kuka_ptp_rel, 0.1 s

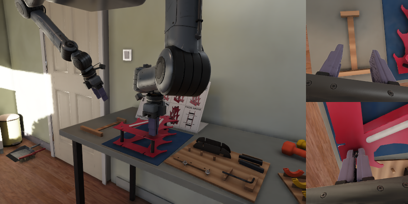R joints -18 14 -49 108 48 -84 90, 212 -86 97, 0 -1 -100, 100 4 0, 8. L joints 42 76 -111 126 7 -43 -104, 285 287 174, 45 -12 -89, -26 -97 0, 53. Torso joints 652. Base. Camera -415 -477 400, 82 52 -24, 54 -84 4

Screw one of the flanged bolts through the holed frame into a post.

R: PTP_REL {A1 0.32, A2 -0.55, A3 -0.38, A4 -0.47, A5 3.38, A6 0.00, A7 7.96}
R: GRIP(0.0)
L: PTP_REL {A1 -0.03, A2 -0.03, A3 -0.02, A4 -0.01, A5 0.05, A6 -0.01, A7 -0.02}
